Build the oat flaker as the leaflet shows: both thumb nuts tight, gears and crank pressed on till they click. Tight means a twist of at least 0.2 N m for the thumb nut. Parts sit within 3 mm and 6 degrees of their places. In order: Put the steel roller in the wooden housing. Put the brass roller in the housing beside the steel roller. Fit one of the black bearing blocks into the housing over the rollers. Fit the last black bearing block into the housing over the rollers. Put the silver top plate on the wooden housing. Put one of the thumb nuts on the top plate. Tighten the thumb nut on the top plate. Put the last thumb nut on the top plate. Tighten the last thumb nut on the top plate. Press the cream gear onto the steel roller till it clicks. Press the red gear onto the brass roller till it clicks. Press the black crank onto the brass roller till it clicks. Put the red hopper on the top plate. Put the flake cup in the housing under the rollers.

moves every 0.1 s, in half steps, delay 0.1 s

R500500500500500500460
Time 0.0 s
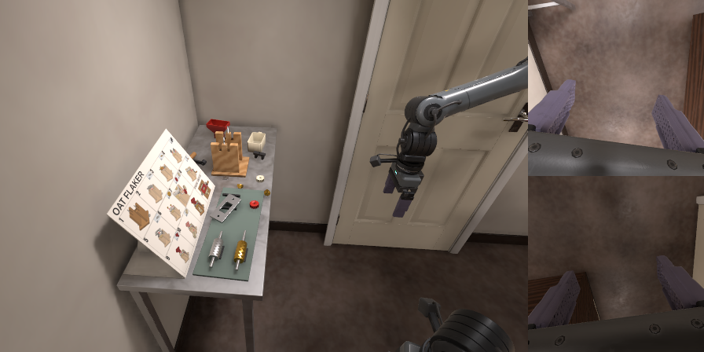C539 R602654407497600499507501600094e669552413 L565652287498600504592503462094e638594233

R492494499499498502460
R479486499501496504460
R460472498501494509460
R440458495500490513471
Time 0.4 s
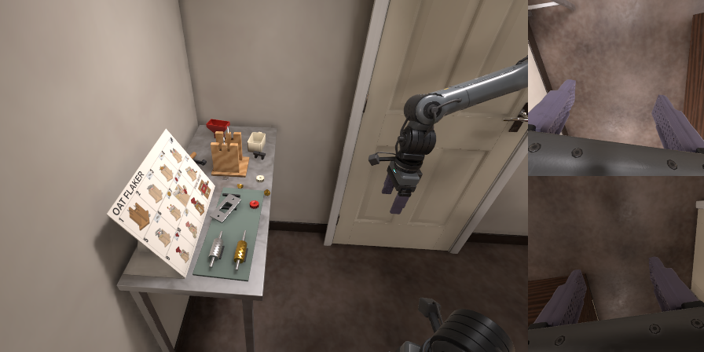C539 R598652406495600499505501600070e669552413 L565652287498600504592503462094e638594233

R425446496500488517500
R415436495499486519500
R412432496501484520500
R413430494501484520500
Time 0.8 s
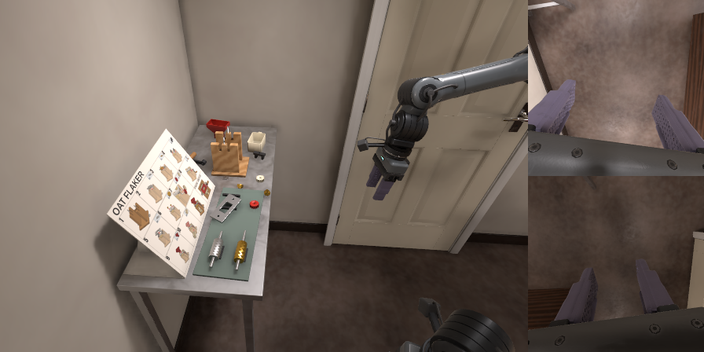C539 R581640405482598498495501600048e665550414 L565652287498600504592503462094e638594233

R415426493501484522500
R417424495501484522500
R418422496503484520500
R421420495503484520500
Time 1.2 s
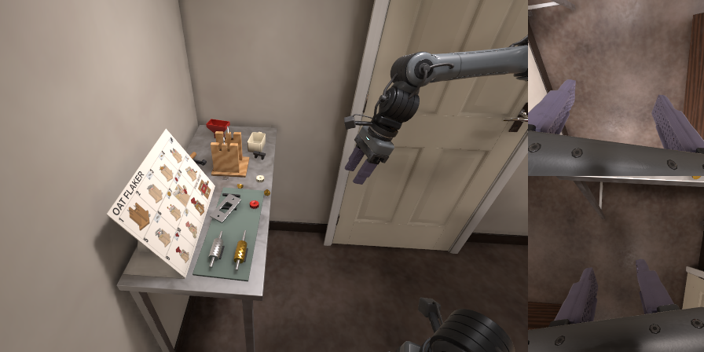C539 R563623404467594496483498598048e659549414 L565652287498600504592503462094e638594233

R425418496503484520500
R427416497503484520500
R429414496503486520500
R434412495503486520500
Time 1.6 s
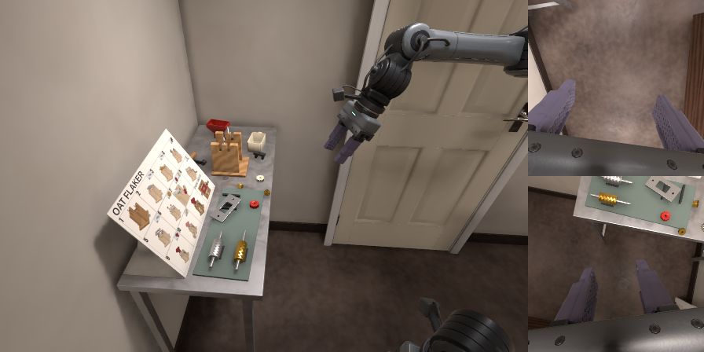C539 R546605403454588494472492596048e652546413 L565652287498600504592503462094e638594233

R442420496504486518500
R452432497505488517500
R465450498504492512500e483498494
R475464499501496509500
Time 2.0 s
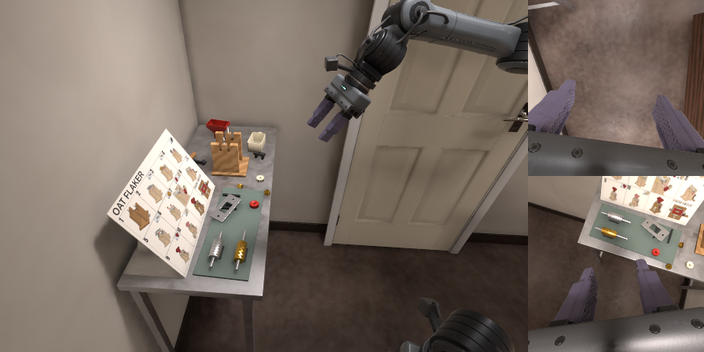C539 R534588402443582491464485592048e646543412 L565652287498600504592503462094e638594233

R484478498501496504500
R490486498501498503500
R494494498501500503500
R498498499
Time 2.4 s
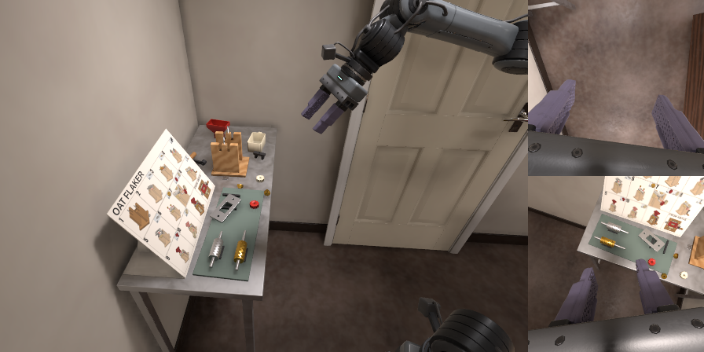C539 R531583402441580491463483591048e644543411 L565652287498600504592503462094e638593233

hold
hold
hold
B500498501
B498494504
